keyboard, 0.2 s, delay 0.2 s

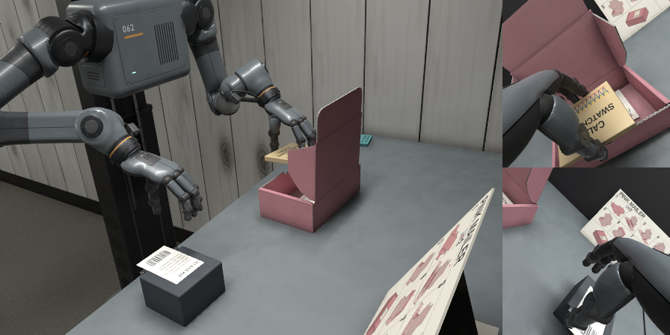R -194 469 829, 15 99 -5, 92 -15 -36, 78, tips 17 -1 124, 28 94 125, 6 94 125, -17 94 121. L 60 488 1113, 5 99 -14, -78 13 61, 80, tips 17 0 124, 28 -95 125, 6 -96 125, -17 -97 121. Base. Camera 627, -4 43 90, 100 8 0

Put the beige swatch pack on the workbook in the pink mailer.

L> d17 f9 s13 x15
